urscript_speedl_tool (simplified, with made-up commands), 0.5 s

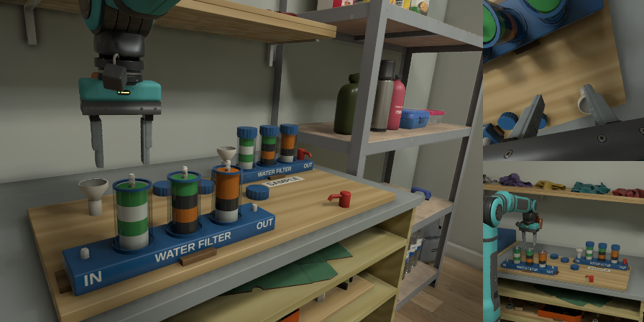R -185 131 497, -4 100 7, -88 0 -48, 59. Camera 267, 1 25 97, 100 -5 0

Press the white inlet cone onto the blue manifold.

speedl(in_tool([-0.087, 0.059, 0.049, 0.01, 0.10, 0.13]), a=5)
rq_move(119)
